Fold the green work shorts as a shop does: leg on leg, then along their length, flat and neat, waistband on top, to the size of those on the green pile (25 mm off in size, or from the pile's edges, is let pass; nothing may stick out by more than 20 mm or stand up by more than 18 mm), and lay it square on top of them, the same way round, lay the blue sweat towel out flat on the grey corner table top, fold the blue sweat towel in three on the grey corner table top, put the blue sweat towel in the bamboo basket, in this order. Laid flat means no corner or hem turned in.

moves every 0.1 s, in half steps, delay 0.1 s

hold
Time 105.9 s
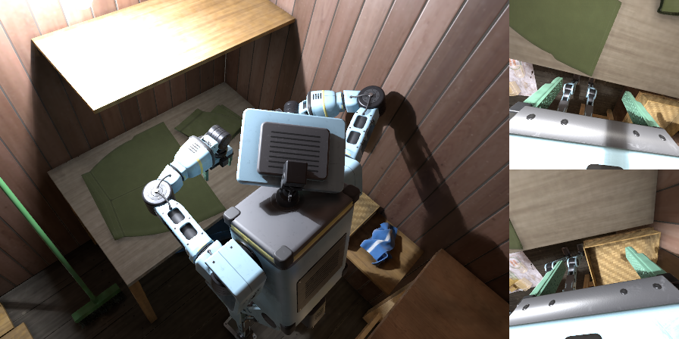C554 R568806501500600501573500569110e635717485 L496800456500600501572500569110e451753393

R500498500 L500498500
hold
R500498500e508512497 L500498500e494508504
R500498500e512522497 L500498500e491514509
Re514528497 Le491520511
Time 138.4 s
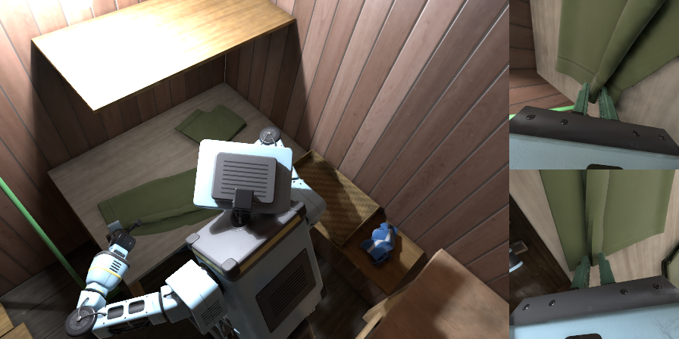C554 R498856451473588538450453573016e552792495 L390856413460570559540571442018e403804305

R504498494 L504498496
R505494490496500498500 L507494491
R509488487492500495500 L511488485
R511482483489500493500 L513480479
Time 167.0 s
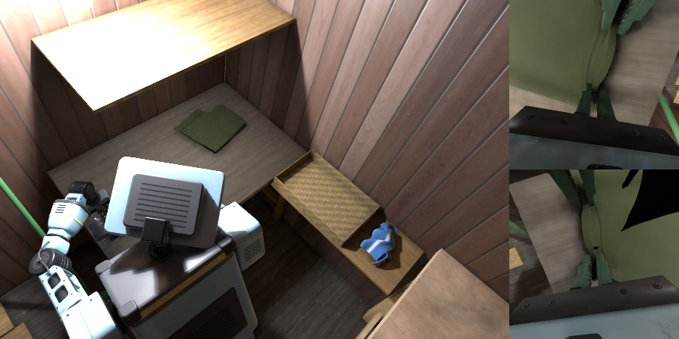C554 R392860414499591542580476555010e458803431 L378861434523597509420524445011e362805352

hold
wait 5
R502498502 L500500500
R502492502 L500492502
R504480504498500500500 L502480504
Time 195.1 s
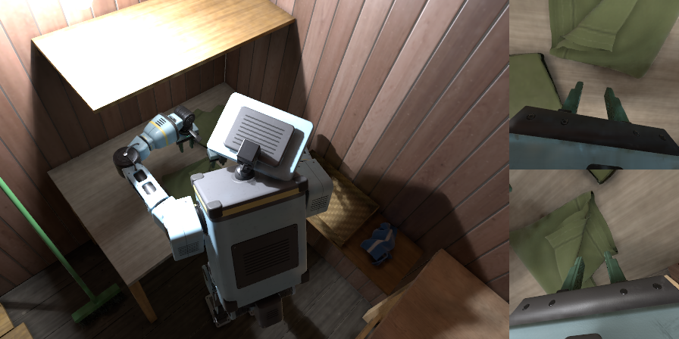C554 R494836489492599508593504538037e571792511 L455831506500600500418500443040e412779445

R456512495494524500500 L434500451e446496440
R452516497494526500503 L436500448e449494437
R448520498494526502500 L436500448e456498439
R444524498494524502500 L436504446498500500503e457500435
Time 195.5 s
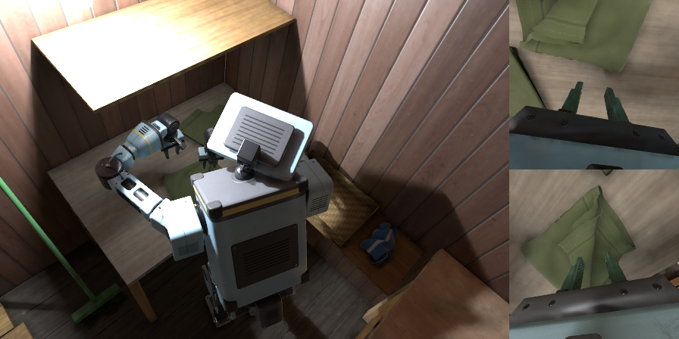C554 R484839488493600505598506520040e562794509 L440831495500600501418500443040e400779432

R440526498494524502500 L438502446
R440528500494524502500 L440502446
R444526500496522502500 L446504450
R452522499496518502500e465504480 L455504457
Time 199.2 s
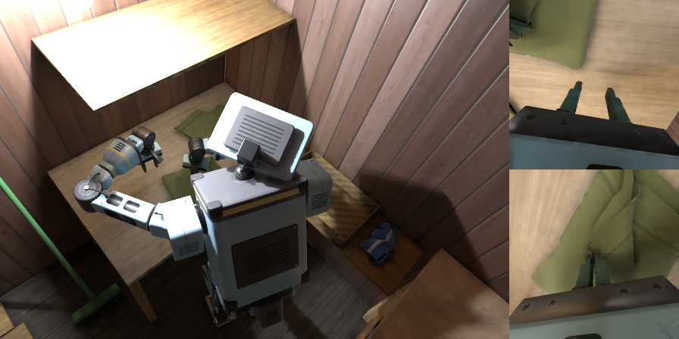C554 R468859488493600500599507492006e548805500 L420832477500600500418500443043e387779408

hold
R502500500500500500495
hold
hold
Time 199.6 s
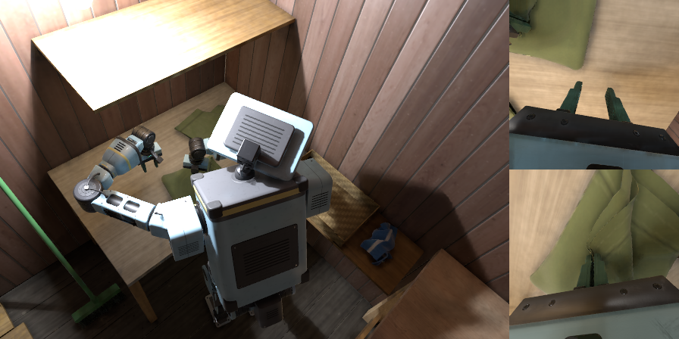C554 R469859488493600500599507492003e548805500 L420832477500600500418500443043e387779408

hold
R500502500
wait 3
R500498500
R502492500500500502500
R504484500500500504500
R506478502500500506500e515486513
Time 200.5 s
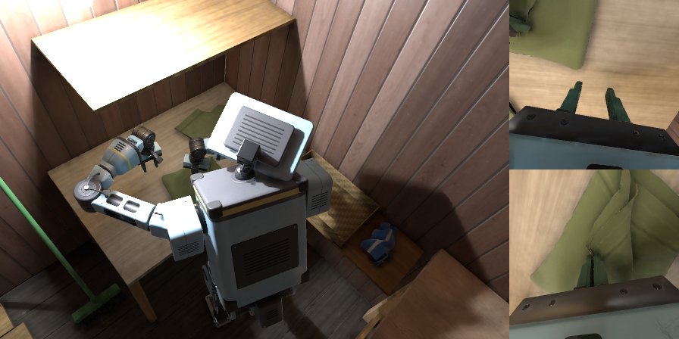C554 R469858488492600501599508492003e549805500 L420832477500600500418500443043e387779408

R510472499501500508500
R514470499501500508500
R516468499501500508500
R518472499501500508500
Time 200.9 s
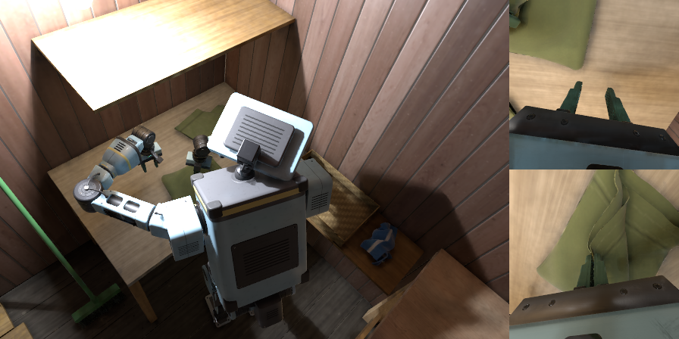C554 R471852488487599501599513492003e553803503 L420832477500600500418500443043e387779408

R520476499501500510500
R524478498501500510500
R528480498501500508500
R528482498501500508500
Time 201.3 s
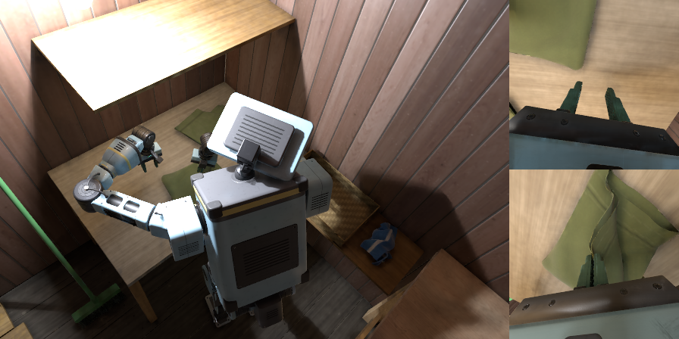C554 R475847487480598502598520492003e560802506 L420832477500600500418500443043e387779408

R530486498501500510500
R530490498501500510500
R528494498501500508500
R524496496500500506500
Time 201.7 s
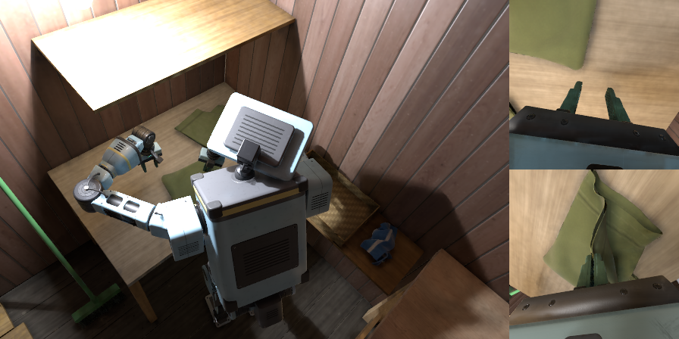C554 R482843487473596503596527492003e570803508 L420832477500600500418500443043e387779408

R518498499498500504500
R510500499
R504500500500500502500
hold
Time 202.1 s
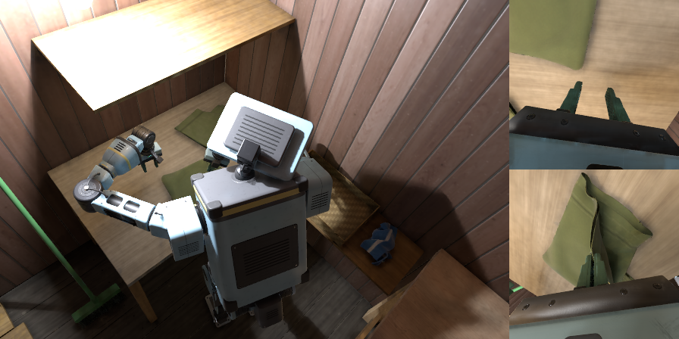C554 R486843487470595502595530492003e575804508 L420832477500600500418500443043e387779408

hold
hold
R504500500
R508500499500500502500
R516500499500500506500
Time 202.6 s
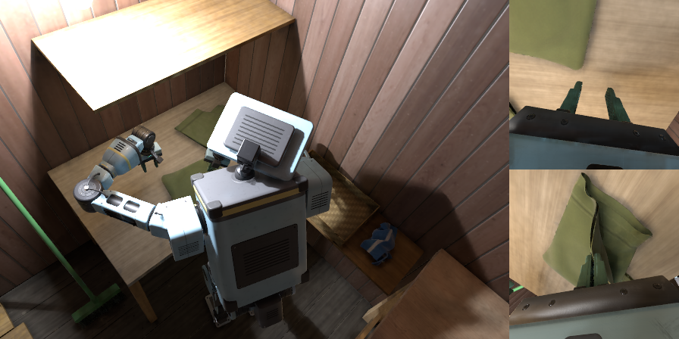C554 R486843487469595503595531492003e576804508 L420832477500600500418500443043e387779408

R522500498501500508500e534500502
R528502498501500508500 L500500500
R532504498501500508500
R532504498501500510500
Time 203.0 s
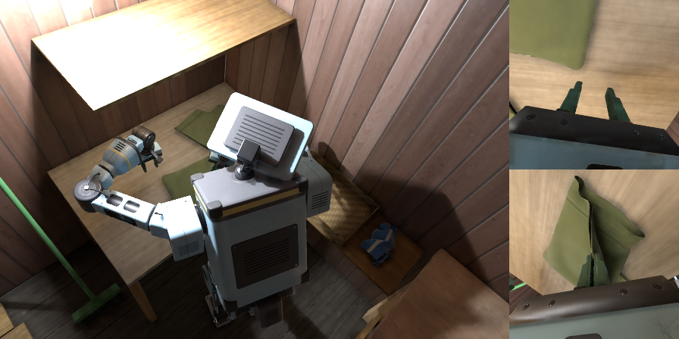C554 R491843486465593503593536492003e583804509 L420832477500600500418500443043e387779408

R532504498501500510500
R530508498501500510500
R530512498501500510500
R528516498501500512500
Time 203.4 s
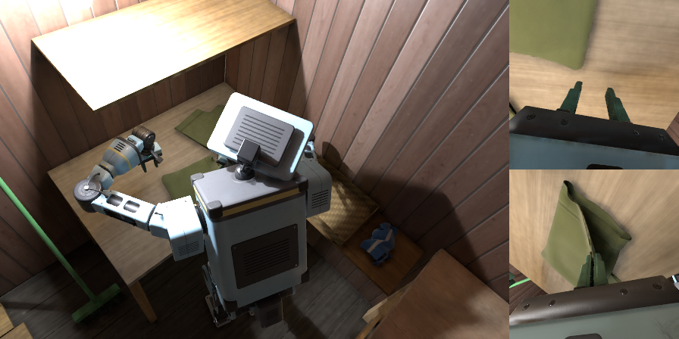C554 R498844486458591504590542493003e594807507 L420832477500600500418500443043e387779408

R526518498501500512500
R524522498501500510500
R522522498501500510500
R520520499501500510500
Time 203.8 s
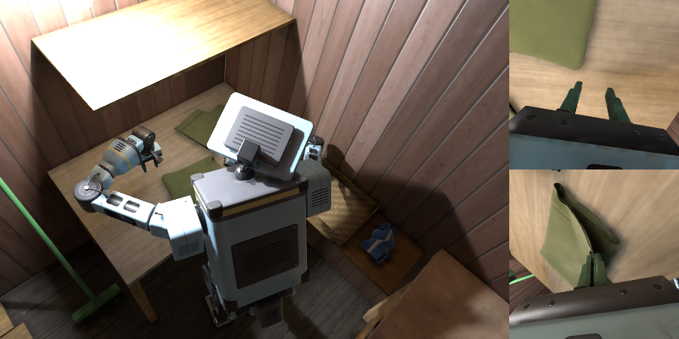C554 R504848485450587504586550493003e605810503 L420832477500600500418500443043e387779408

R516518499501500510500
R512514499
R506510500500500504515
R504506500500500502511
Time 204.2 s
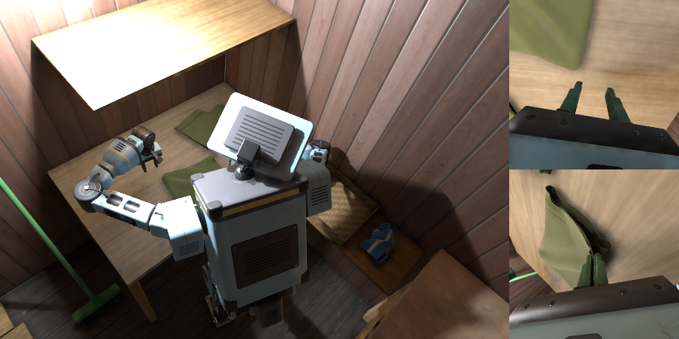C554 R508852485445583505583555493003e613813500 L420832477500600500418500443043e387779408

R502502500500500500518
R502498500500500498500
R502496500500500496500
R504496500499500492500
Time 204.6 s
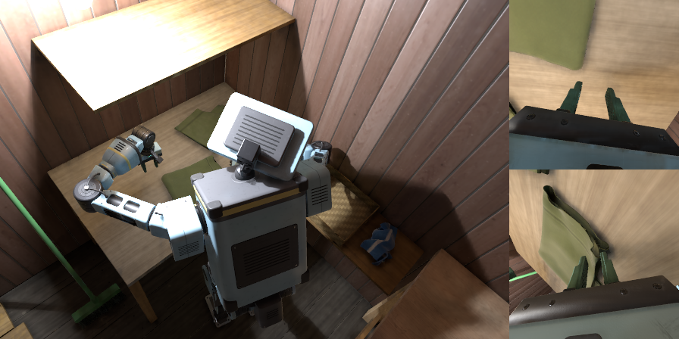C554 R508853485445583505583555493024e614813499 L420832477500600500418500443043e387779408

R508496499499500488500e485484513
R516500499499500484500
R522502498499500482500
R526502498499500482500
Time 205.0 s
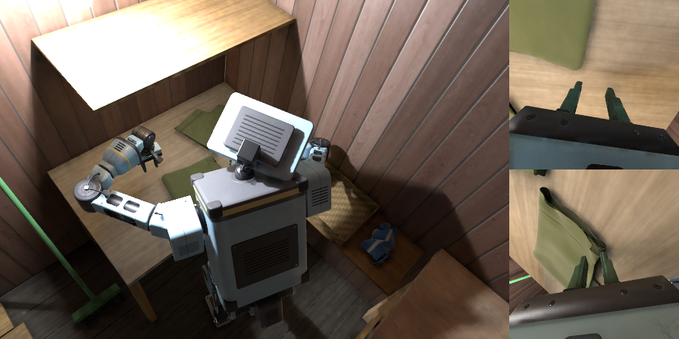C554 R510852485452588504587548493024e611810501 L420832477500600500418500443043e387779408

R526498498499500482500
R524486496499500480500
R520472499499498480500
R510454499498498478500
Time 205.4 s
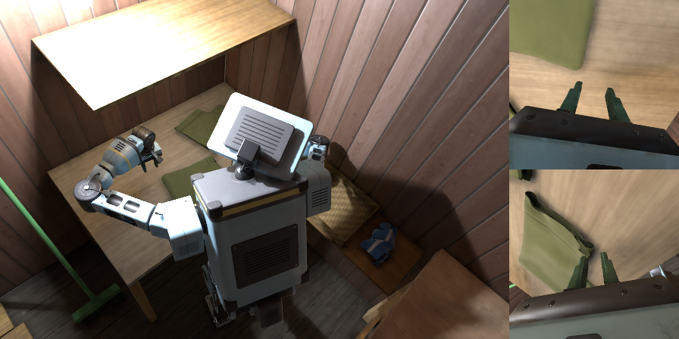C554 R516851484465594503593535492024e609807503 L420832477500600500418500443043e387779408

R498440500496500474500
R486432501498500472500
R480430501498500474500e416444526
R480442501498500478500
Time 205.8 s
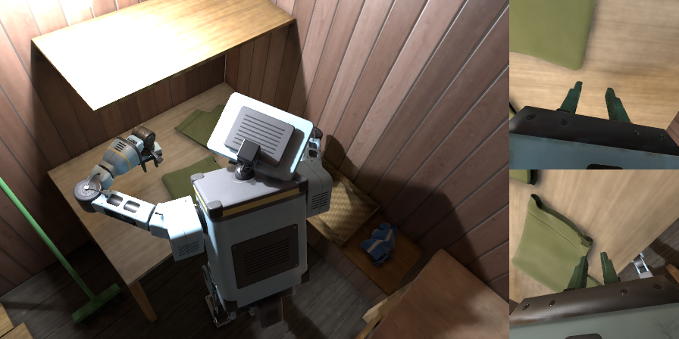C554 R516839484483598502598517492024e597799509 L420832477500600500418500443043e387779408

R486458501499500484500
R494478500499500492500
R498494500
hold
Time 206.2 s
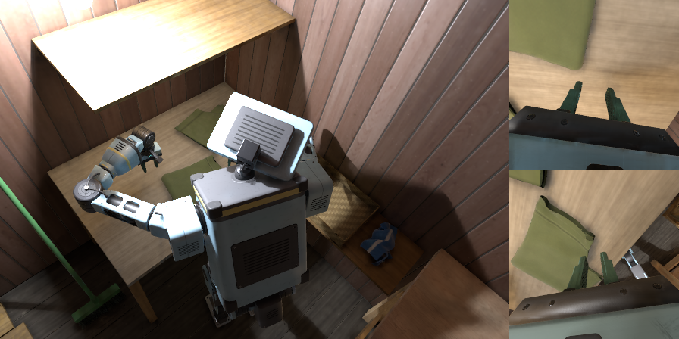C554 R513829484495600501600505492024e586791512 L420832477500600500418500443043e387779408

hold
B500500501
B499502510
B499505526
R498498498 B498508543
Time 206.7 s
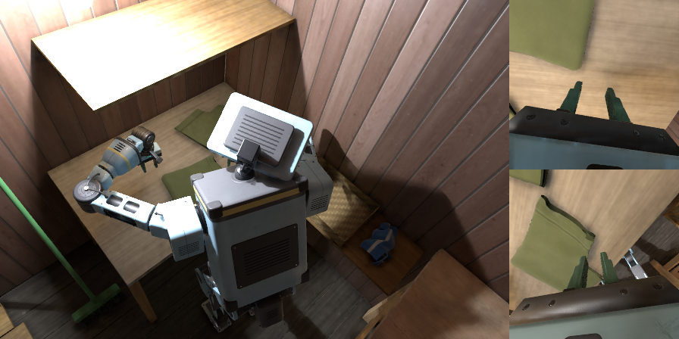C554 R512829484495600500600505493024e584791512 L419832476500600500418500442043e387779406

B497511555
B496512561
B496512560
B497510553
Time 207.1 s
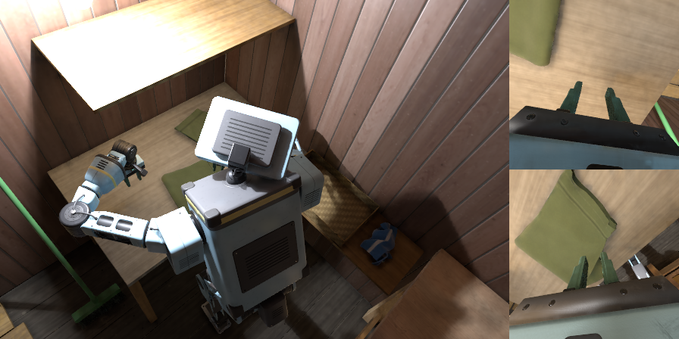C554 R493829477495600500599505509024e561791516 L403832454500600500428500430043e383779380

B498508540
B499504523
hold
hold
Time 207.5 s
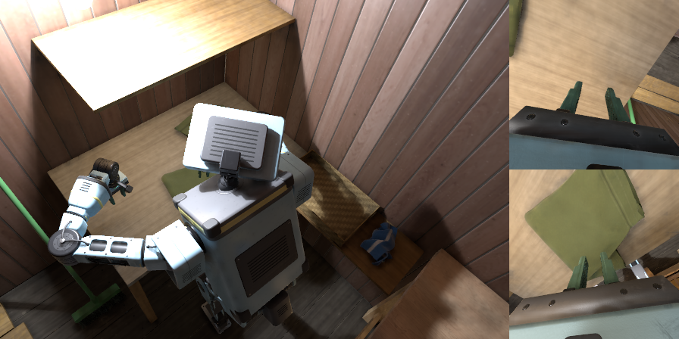C554 R480829469495600499598505521024e542791516 L393832435500600500438500422043e382779359

hold
hold
hold
R498502494498498498500 L506502506500502498500
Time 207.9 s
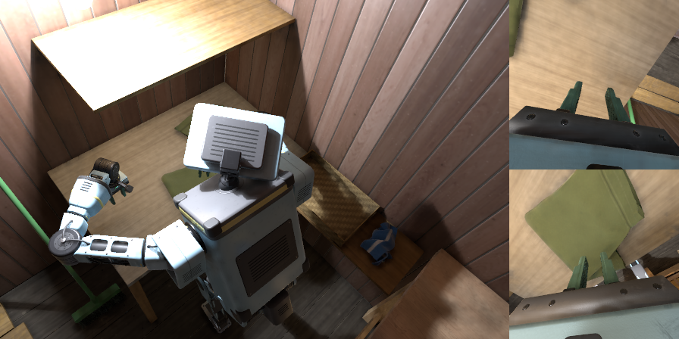C554 R480829469495600499598505521024e542791517 L394832436500600500438500422043e382779359

R495506486496496496503 L517504515498504496500
R488512475494492494500 L530510530495506492500
R483516461491490491504 L541514541493508488500
R480520451489486489500 L552516550491512487500
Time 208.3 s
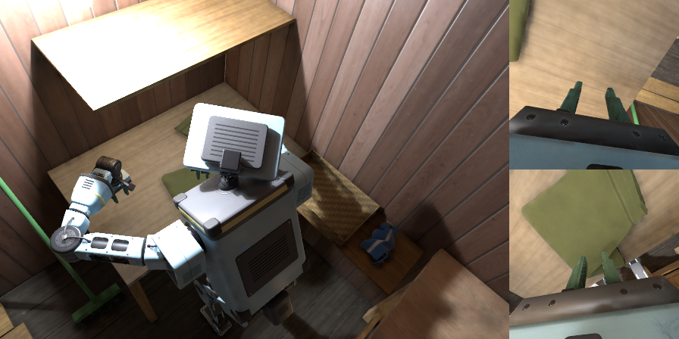C554 R479830466497600496597504524027e539792515 L397833439503600498436501424043e383780364

R478522445487484487503 L558516558489514485500
R478524443485484487500 L560518560489514485500e520508583
R476524444485484487500 L562518560491514485497
R476522446485484487500 L562516560491512485497
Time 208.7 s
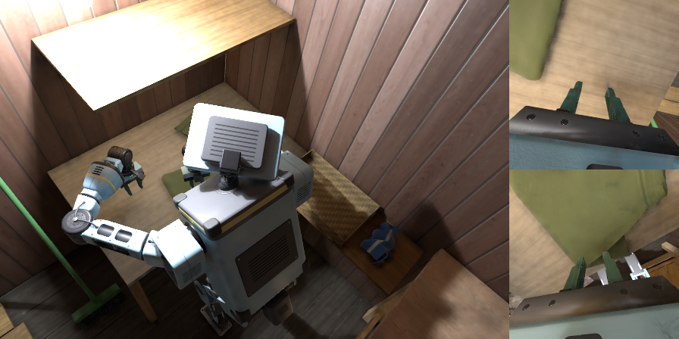C554 R474835454508599487594497535032e528796510 L410837451514598489428502430043e386783382

R476522446485484487505 L562518560491512485500
R478522443485484487500 L560518560491514485500
R478520445487484487500 L560516558491514485500
R480520451489486489500 L554514552493512486500e549510569
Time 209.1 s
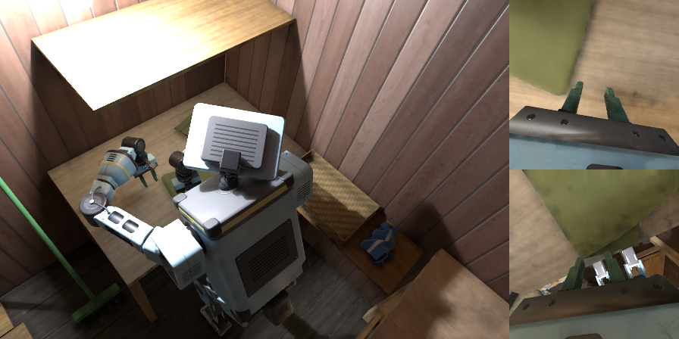C554 R469840442521595477588492547037e517801502 L424841464524595480422506438040e394787400

R481518457489490491503 L545514545493510488500e546506559
R486510471492492495500 L532510532495506492500
R493506482496494496500 L519506519498504496500
R497502492 L509500509500502498500
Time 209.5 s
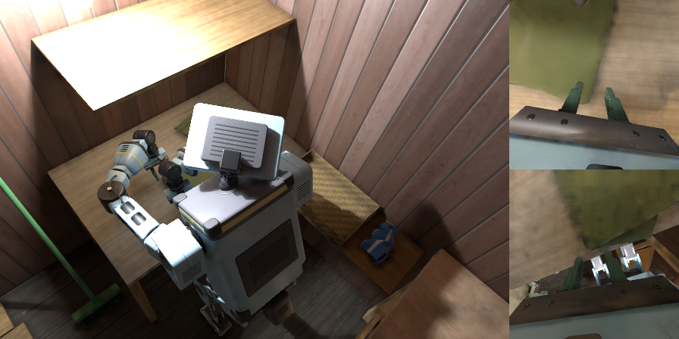C554 R465844433530591473583489555040e509805494 L434844474530591472418510443040e404789413

hold
hold
hold
hold
R498506500 L498506500
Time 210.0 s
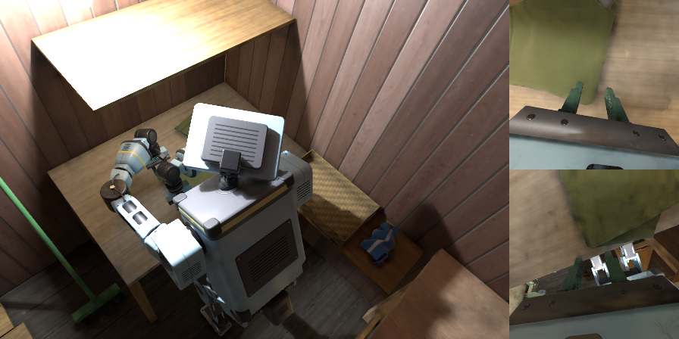C554 R464844432531591472582489556040e508805493 L435844475531591472418510444040e406790415

R498512500 L498514502
R498524502 L498524502500500498500
R498534504500500498500 L498532504
R498538504 L498538504502500498500
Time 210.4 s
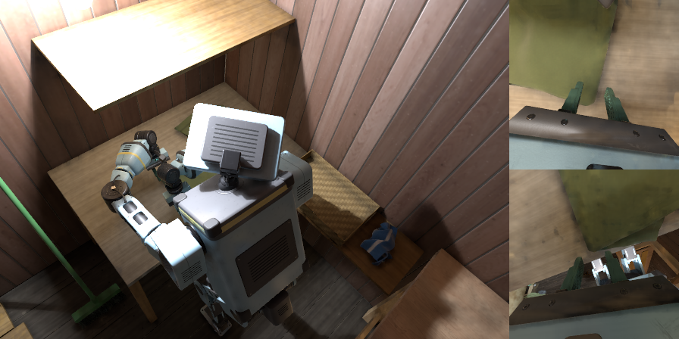C554 R464848432531591472582489556040e509806493 L434848476532591472418511444040e406791415

R498540502 L498540502
R498536500502500500500 L498536500
R500530500 L500530500
R500522500e502502500 L500522500
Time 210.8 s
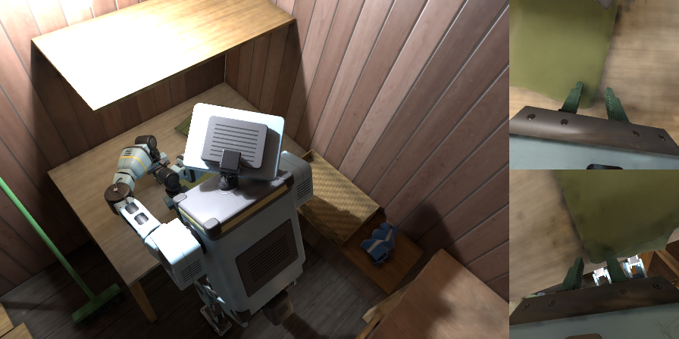C554 R464856433532591473582488556040e509810492 L434856476532591472418512444040e408796415

R500516502 L502518500
R498510500 L500512500
R500508500 L500508500
hold
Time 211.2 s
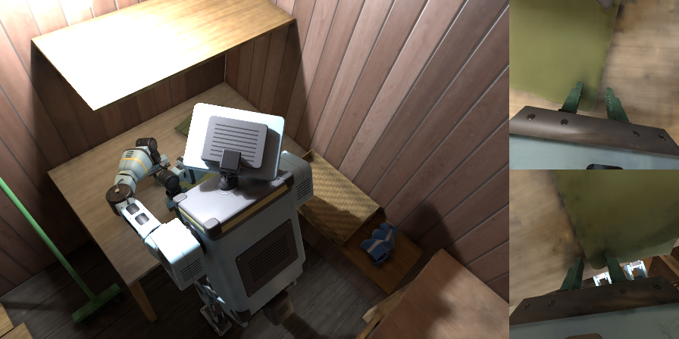C554 R464859433532591473582488556040e510811491 L434859476532591473418512444040e409798415

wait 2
R498500498 L498500500
R496500496 L496500498
R494500494 L492502495
R492502495 L489502493
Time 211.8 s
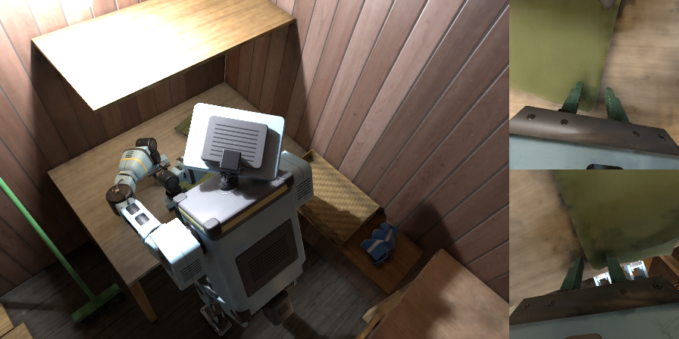C554 R463860433532591473582488556040e509811491 L434859476532591473418512444040e409798415

R490502495 L489502493
R487502493 L489502493
R487500491 L489502493
R489500493 L487502493
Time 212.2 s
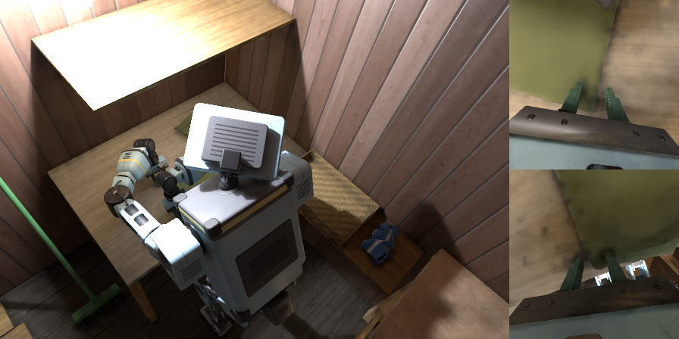C554 R461860431532591473582488556040e507811489 L432860474532591473418512444041e407798413

R489500493 L487502493e491492493
R489502493 L489502493
R492502495 L491502493
R496502496
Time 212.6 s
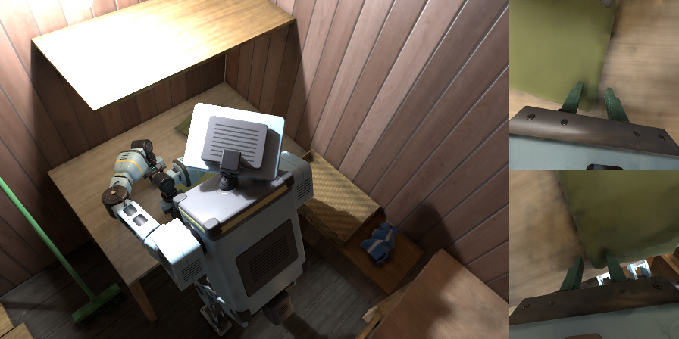C554 R459860430532591473582488556040e505811487 L429860473532591473418512444041e405797412

R498500498 L498502498
hold
hold
hold
R498494498500500498508 L498494498502500498507
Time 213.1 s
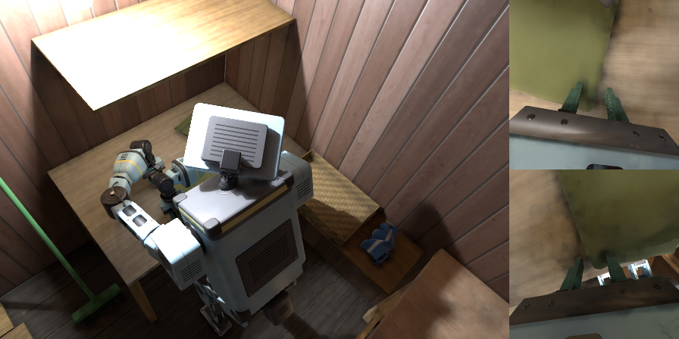C554 R459860429532591473582488556040e505811487 L429860472532591473418512444041e405797412

R498488498502500496500 L498486498
R502488502 L504488504502500498500
R511494507502500496500 L513494507502500496500
R513504509 L513504507502500496500
